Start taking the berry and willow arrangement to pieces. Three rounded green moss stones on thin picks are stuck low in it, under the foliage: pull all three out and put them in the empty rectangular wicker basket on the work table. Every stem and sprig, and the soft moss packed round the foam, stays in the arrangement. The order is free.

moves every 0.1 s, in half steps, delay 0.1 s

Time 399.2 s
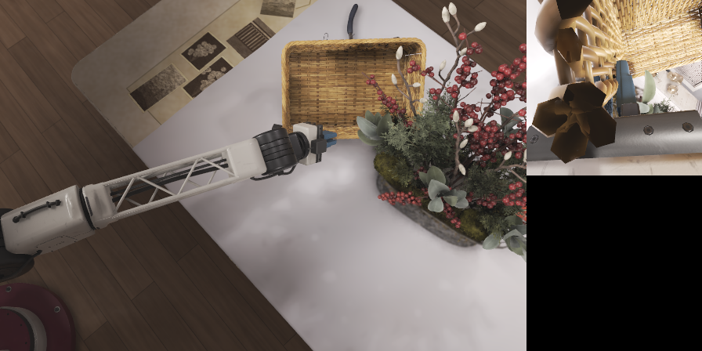C570 R528758365574553541503436577009e347710286

R472502472
R474502473500508506500
R474502473500510506500
R472502472
R472502472500508506500
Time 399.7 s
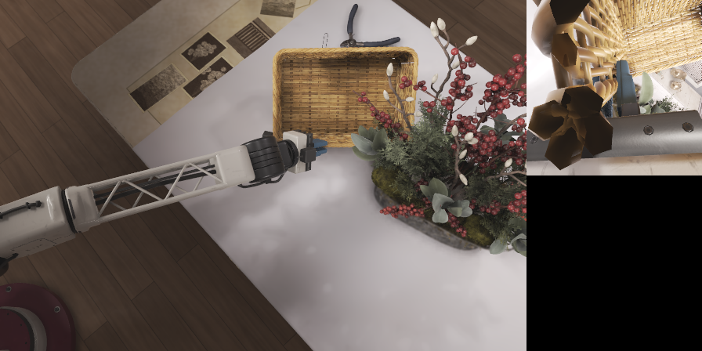C570 R521757358576552539504436577009e341698283

R472504472500510506500
R474504473
R474502473500508506500
R476502473
R482502481
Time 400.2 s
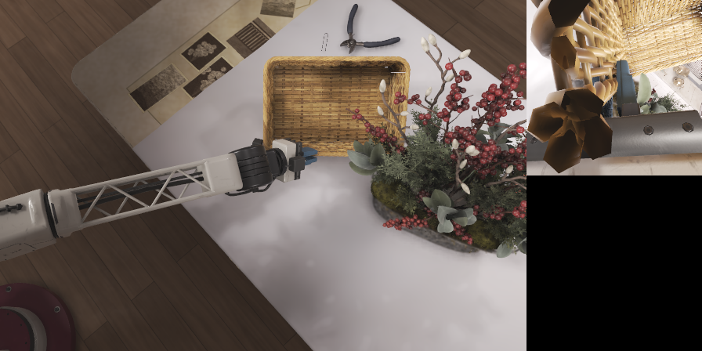C570 R515757353576552537506436577009e336689280

hold
hold
hold
hold
R505504512
R513504530
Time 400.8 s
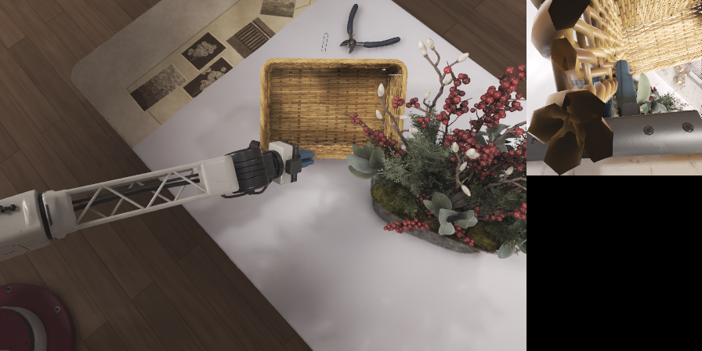C570 R514757353577553537507436577009e336688280

R519506540500506506500
R525504540501506504500
R533504540501508502500
R539502539503506503500
R545502534502506501500
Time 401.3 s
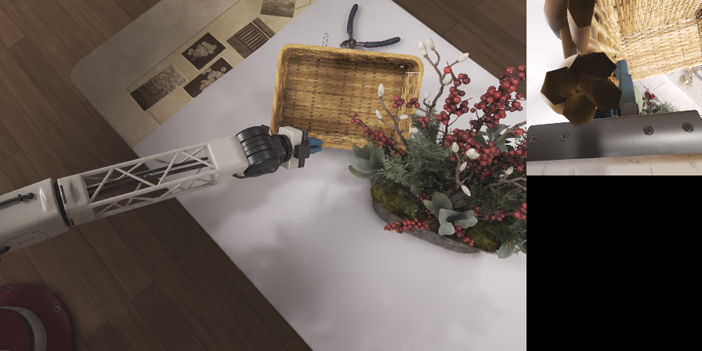C570 R522757363577555532513437577007e342699287

R547502527502506501500
R546502512502504499500
R546502499502502499500
R542502488502504499500
R533502484502506499500
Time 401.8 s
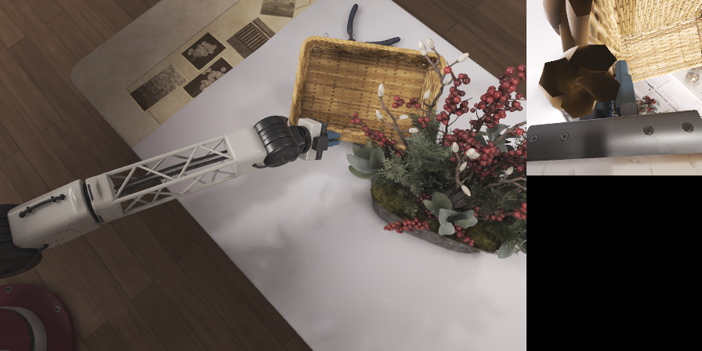C570 R533758365578555529517437576008e350721290

R520502480501508498500
R507500481500510500500
R497500481500510500500
R490502477500510500500
R480502474501512502500
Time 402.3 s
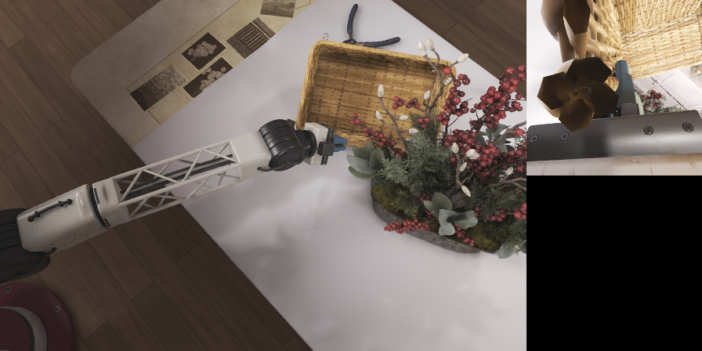C570 R535758361581553525519436575008e350719289

R475502475501510504500
R473502476
R471502476500508506500
R471502476500508506500
R473502478
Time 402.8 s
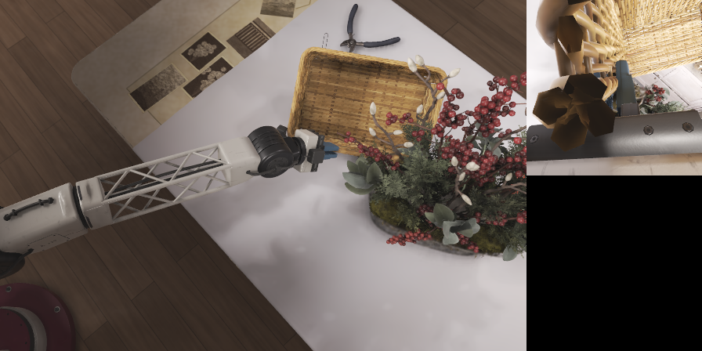C570 R528757356582552523520436575009e345705286

R481502485502508507500
R492502492
hold
hold
hold
R492502514500502506500
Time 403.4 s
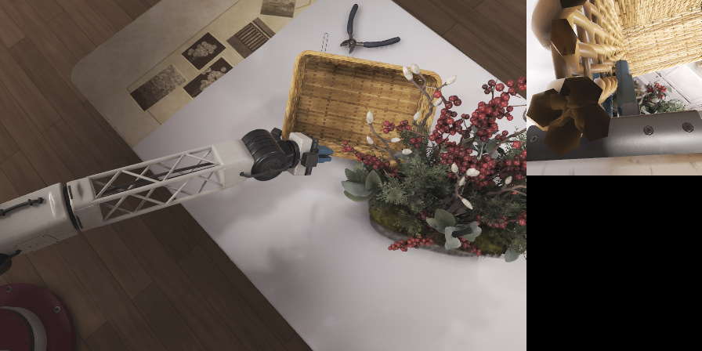C570 R526757355582553522521436574009e343701285

R483502533500496506500
R472502544500492506500
R464502544501486504500
R446502540501482502500
R432502532499480502500
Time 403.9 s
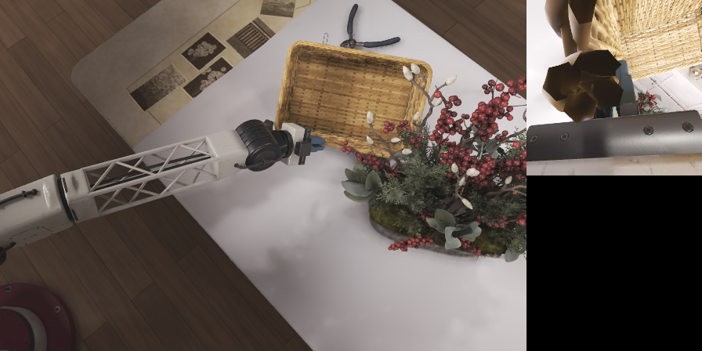C570 R519757364579554529516437576008e339696288

R421500527497478503500
R416498522495478503500
R413498519495478503500
R411496516493480502500
R411494510489480501500
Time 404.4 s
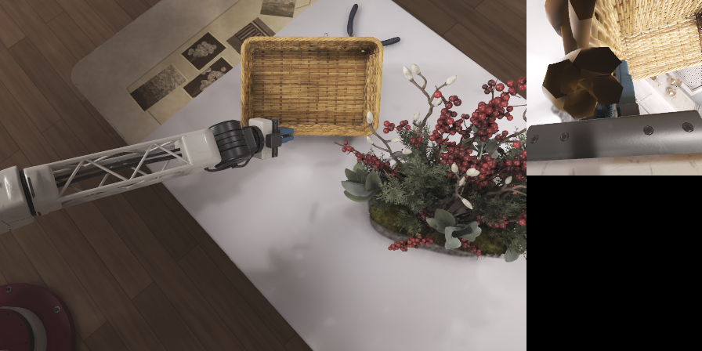C570 R494756370571557542499442582008e327678286

R410492504487480501500
R412492496484480500500
R411490491480480499500
R412490490480480497500
R412492490480480497500
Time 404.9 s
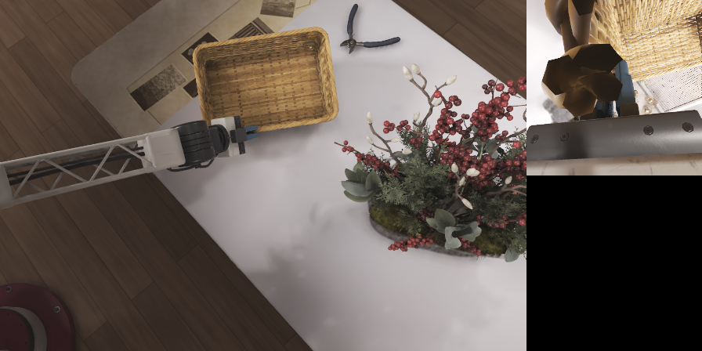C570 R473754369564563544483456588008e312663283

R412492490481482495500
R412494490481482495500
R418496489483482495500
R422496488483484495500
R429498488483486494500
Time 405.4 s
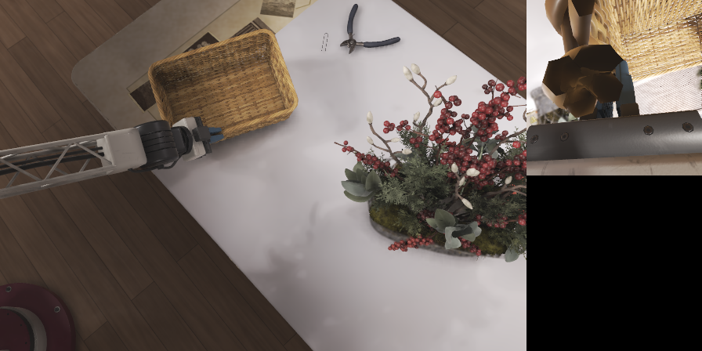C570 R449752366560568541465477591008e297650279

R433500489485486494500
R435502489485486494500
R438502490487488495500
R460504494492494498500
hold
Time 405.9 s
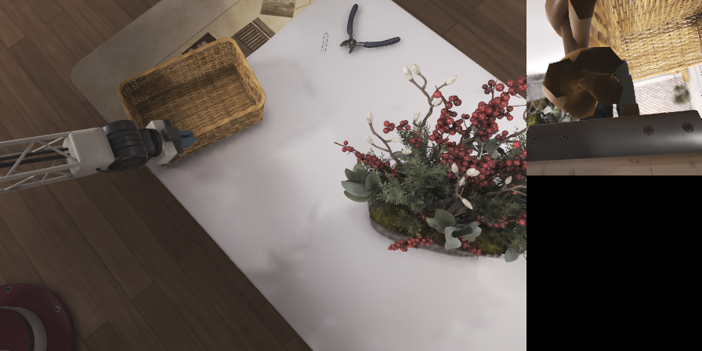C570 R435752363560570539456489589008e286641276

hold
hold
R500500500500500500500
hold
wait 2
R502500501500500500532
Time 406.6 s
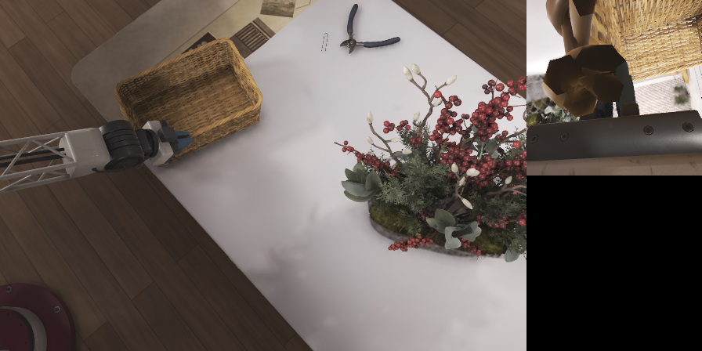C570 R435752363560570538456489589008e286641276

hold
hold
hold
hold
hold
hold
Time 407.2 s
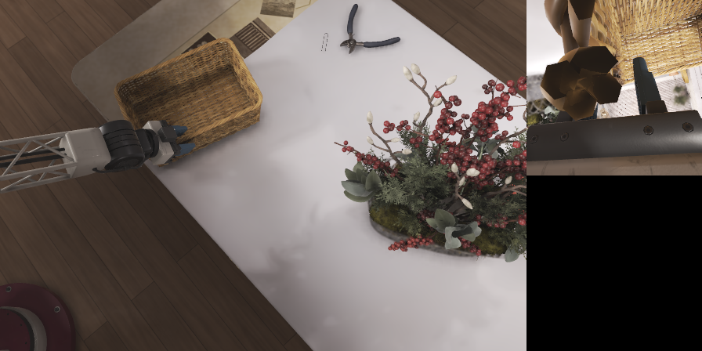C570 R435752363560570538456489589040e286641276

hold
R497476495500498500540
R497452489500498500540
R505430483500500500540
R513428474500500500540
R528426462498500499540
R543434453498498501529
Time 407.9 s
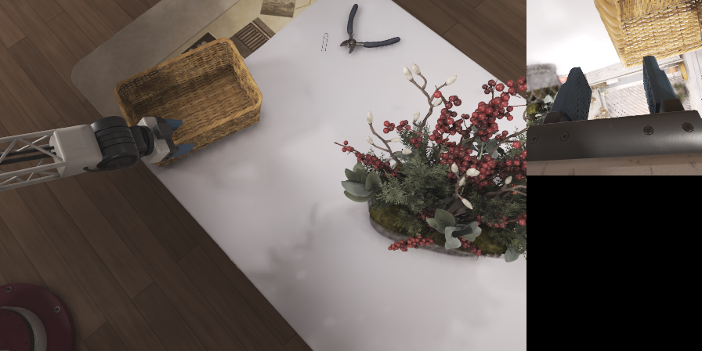C570 R437737359560570539455489589073e282635271

R560454443498498501500
R571474432498496501500
R579486427496496501500
R582488424496496501500
R584490425496496501500
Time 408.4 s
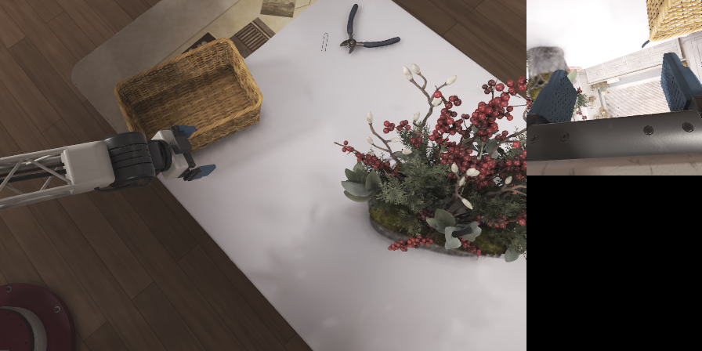C570 R456728340558572538453491588094e291638265

R584494425496496501500
R584494425494496500500
R582492422496496501500
R582492424496496501500
R584494425496496501500
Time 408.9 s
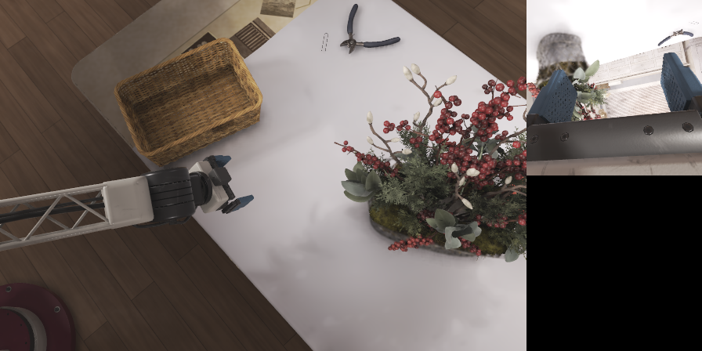C570 R475726322555574538450494586094e306646258

R584492425496496501500
R584492425496496501500
R584492425494496500500
R582494424494496500500
R582492424496494501500
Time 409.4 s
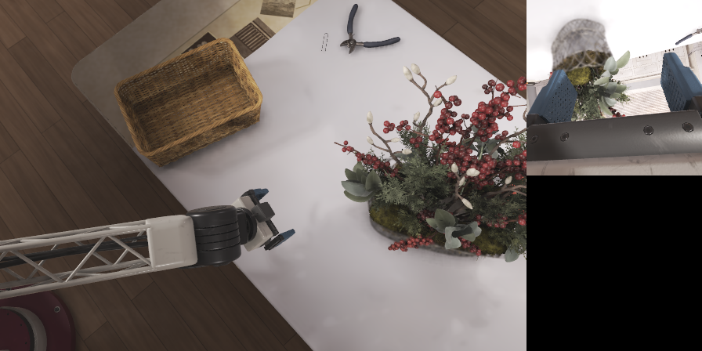C570 R499724300552577536446498584094e322658252

R582492424496496501500
R576492431496496499500
R567494439496496499500
R551496455
R533496469
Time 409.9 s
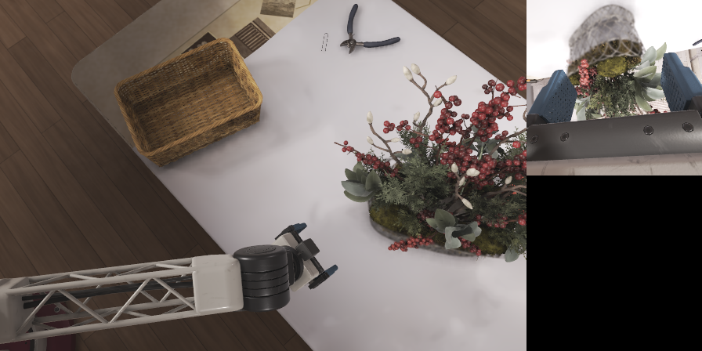C570 R516722284550579535443500582094e337673245

R516496486500500500500
hold
R499498502
hold
R500500500
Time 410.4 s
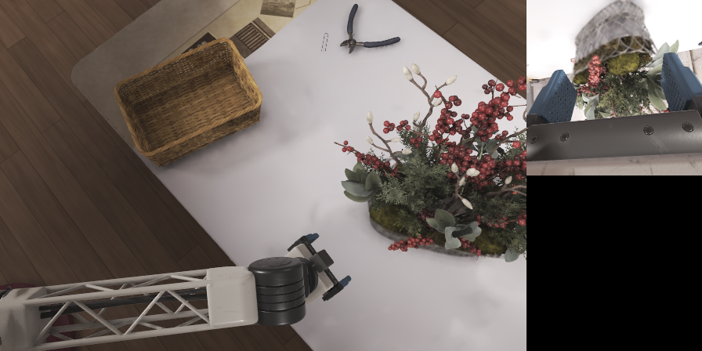C570 R519722281550579535443500582094e339675244

R507504506504500493483
R520510520513502483500
R528514528517504473500
R532514529520504470500
R532512529521502468500
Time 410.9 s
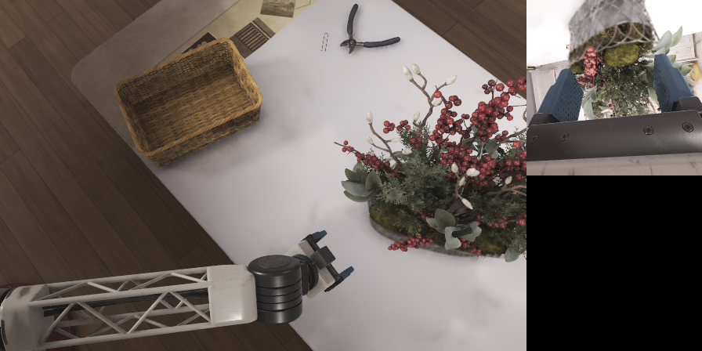C570 R526724287565563543444500583077e339677245

R532516529521502468500
R530514528521504468500
R530512526520504470500
R530514526520504470500
R532516527520504470500
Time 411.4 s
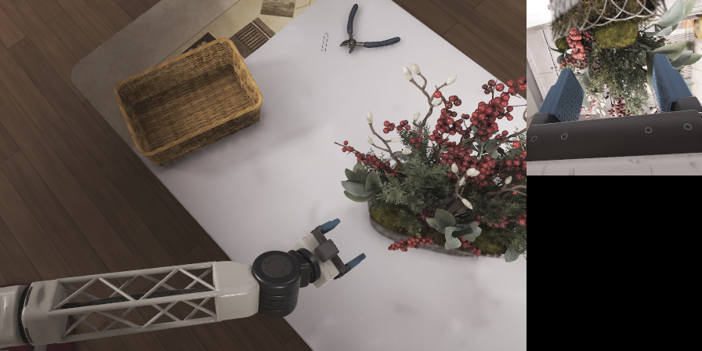C570 R533727293578538549446500584077e340689247

R532516527517502473500
R533516525514502479500e520596511
R537518526510502484500e528568513
R541520527e537542516
R539520527e539532516
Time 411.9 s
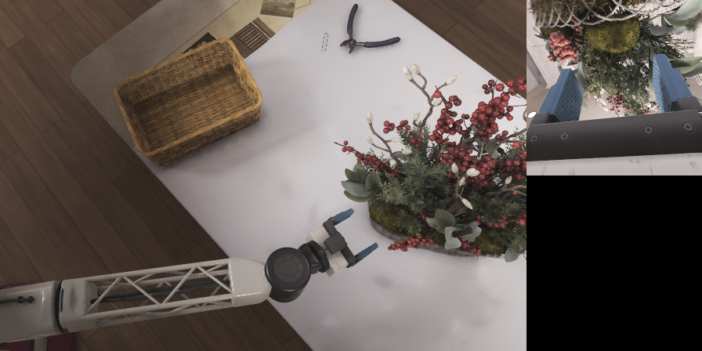C570 R543732301584520551448500585077e346709250

R535516524e536532513
R532512519e530532512
R527510515e527530509
R518506511e519522507
R509502504e508510502
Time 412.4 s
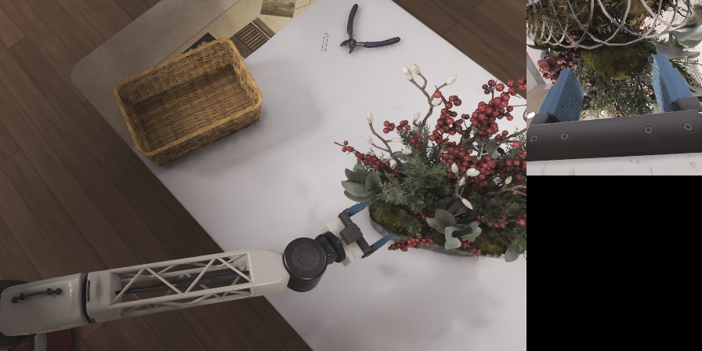C570 R550734305584519551448500585077e354716253

Re502502501
hold
hold
R502502501500500500515
R506502502
R507502504
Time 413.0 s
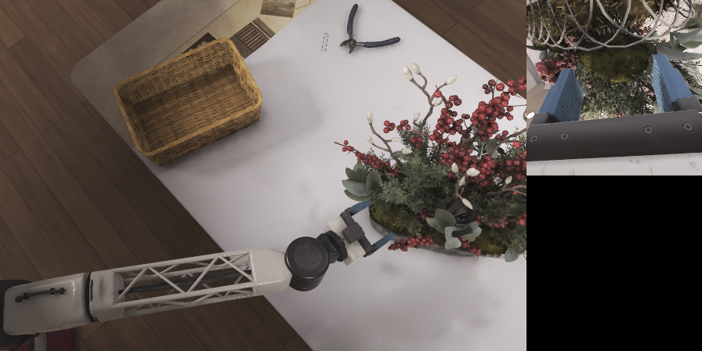C570 R550735305583519552447500585077e354717253

R511502505
R516502508
R520506511
R522508512
R522508512
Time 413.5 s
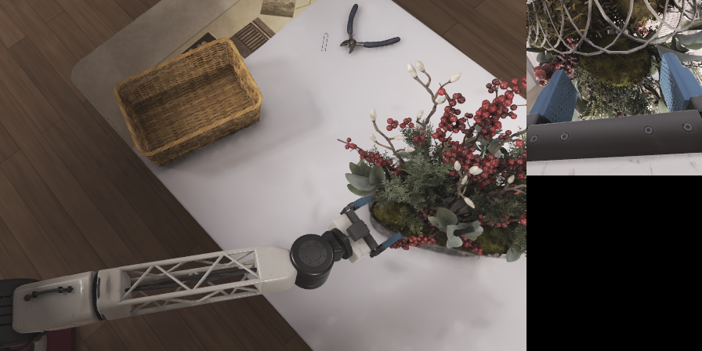C570 R554735307583519552447500585092e358722255

R522506512
R521504514
R521506514
R519506513
R513504507
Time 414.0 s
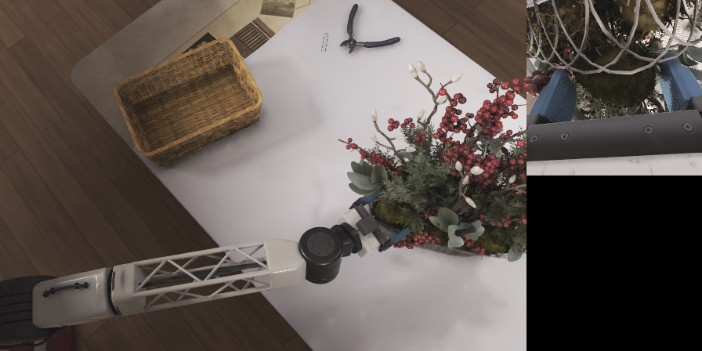C570 R559737310584520551448500585092e364732257

hold
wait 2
R500498500500500500460
R500498500500500500460
R500498500500500500460
hold
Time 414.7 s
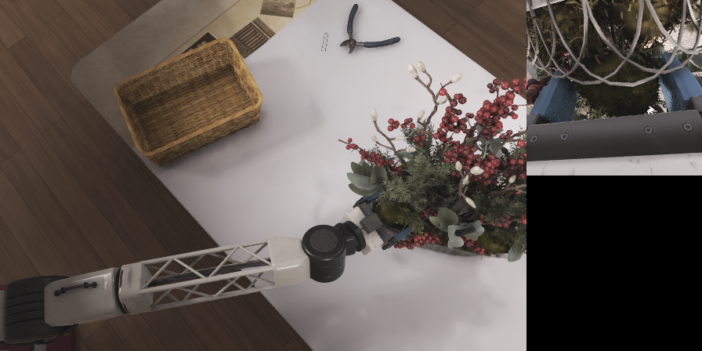C570 R560737311584519551448500585085e365736257

R500500500500500500460
R499502502500500500490
R499502502500500500490
R499500502500500500490
hold
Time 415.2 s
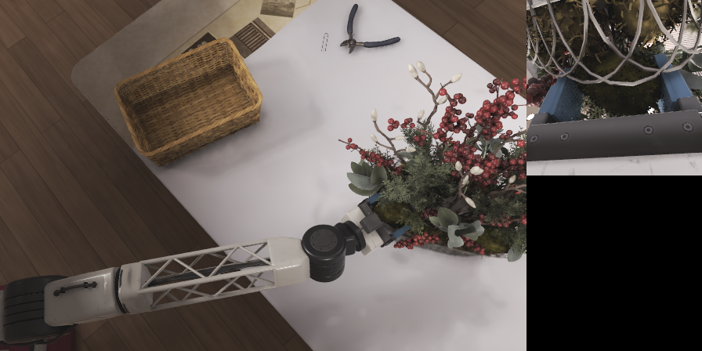C570 R560737311584519551448500586077e364735257

R500500500
hold
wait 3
R499504502
R499510502
R499512504
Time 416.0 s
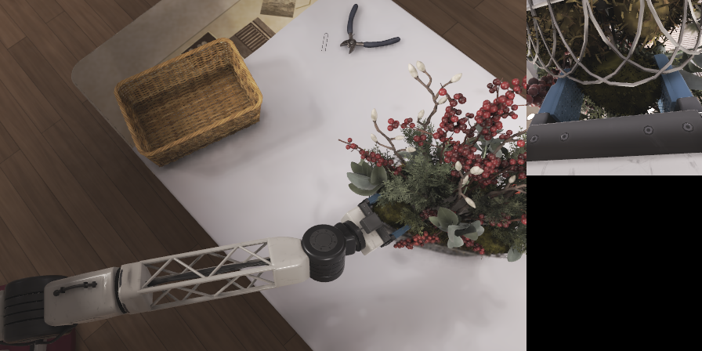C570 R560737311584519550449501586077e364735257

R497510505500500500500
R495512511502502501500
R492512516501504502500
R491512520501506502500
R490512524499508502500
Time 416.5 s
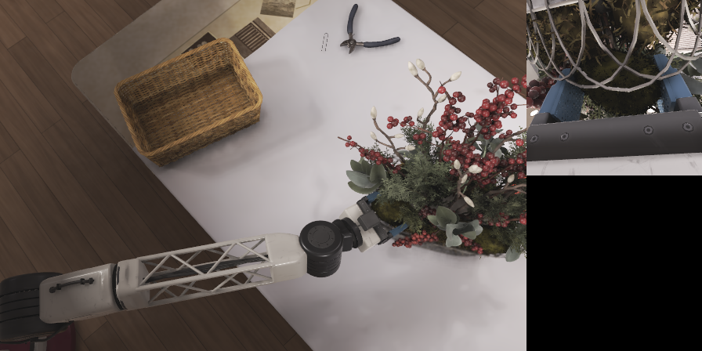C570 R559738313587518547453501588076e362731259

R489512526499508502500
R489512526499508502500
hold
hold
R498510506501498502500
